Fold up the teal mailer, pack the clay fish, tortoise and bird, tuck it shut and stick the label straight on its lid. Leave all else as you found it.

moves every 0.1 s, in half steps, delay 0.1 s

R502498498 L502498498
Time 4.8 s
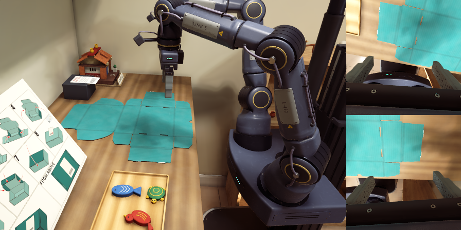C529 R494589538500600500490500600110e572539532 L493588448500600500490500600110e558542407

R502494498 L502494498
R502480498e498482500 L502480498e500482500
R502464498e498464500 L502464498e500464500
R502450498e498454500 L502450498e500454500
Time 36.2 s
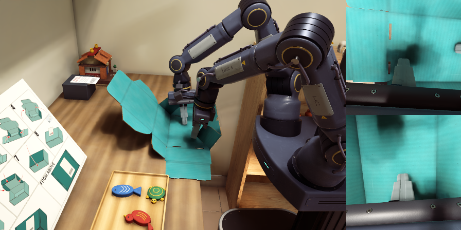C529 R512640482514595472401515501000e561532485 L514631447480597512507489599000e565531387

L450456421507500534500
L438462439504502528500
L420472462502500519500
L407478476501500513500
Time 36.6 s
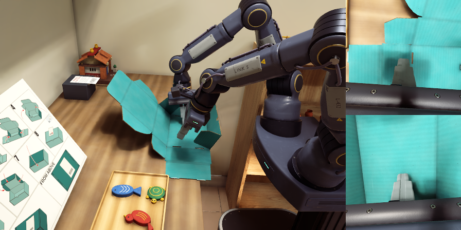C529 R512640482514595472401514501000e561532485 L503624434462591515510487599000e573529380

L403488485500500510500
L408502490500500508500
L421524497
L442548504
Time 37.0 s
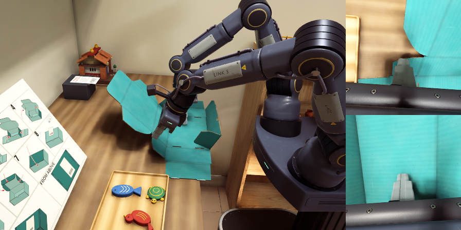C529 R512640482514595472401515501000e561532485 L483623431456589516511488599000e565534380

L465554509
L482540508
L499520504500500500500
L515504495500500498500e500502490
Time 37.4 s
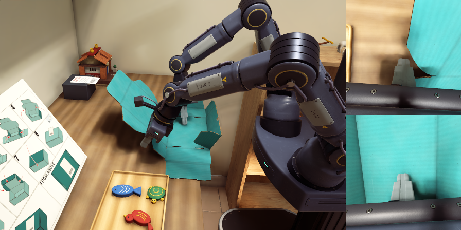C529 R512640482514595472401515501000e561532485 L476633432456589516511488599000e556541383

L537492490499500494500
L554486487499500487500
L564486496497506485500
L570492509493516484500
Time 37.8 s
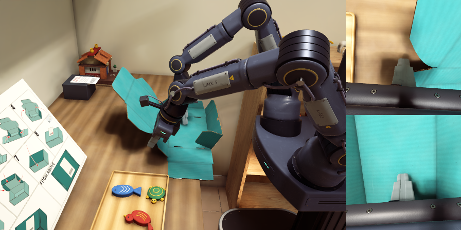C529 R512639482514595472401515501000e561532485 L483630430461591516510487599000e559539380

L568500527487530487500
L563510549482548488500
L548512562481564492500
L538516568481576494500
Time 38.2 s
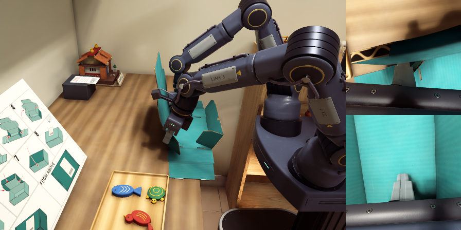C529 R513640482514595473401515501000e561532485 L495629436472595515535495594000e562537379

L526532569480582498500e451542520
L518546576482588500500
R502512498 L507540561485578505500
L501524541488558508500
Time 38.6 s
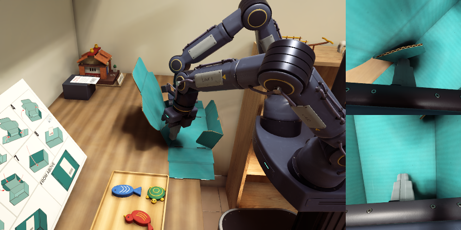C529 R513640482515595472401515501000e561532485 L500636451483597515585507553000e551546384

L511506525491540504500
L531488515492528498500
L550458505491526494500
L562426499488532491500
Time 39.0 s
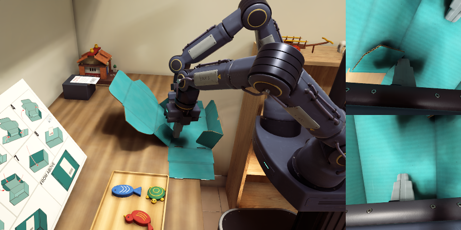C529 R513640482515595472401515501000e561532485 L504635454485598513594510532000e550547386

L551410484484536488500
L531406462483538486500e523480480
L512428445485532486540
L501464439488524489540
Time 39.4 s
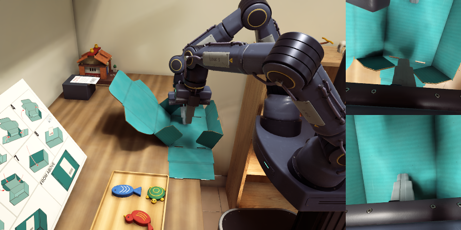C529 R513640482514595472401515501000e561532485 L512617449496600505600504505000e556541383

L496488452492516492540
L497498475497508497540
L501500494500502500540
L502500500500500500540
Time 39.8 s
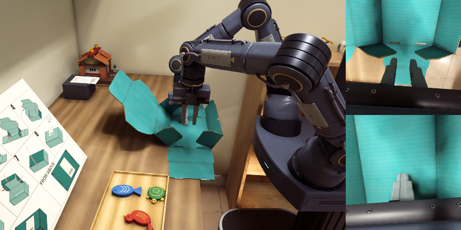C529 R513640482514595472401515501000e561532485 L512614441500600500600500495038e558540379

L502498500500498500540
L502498500500500500540
L500500500500500500537
hold
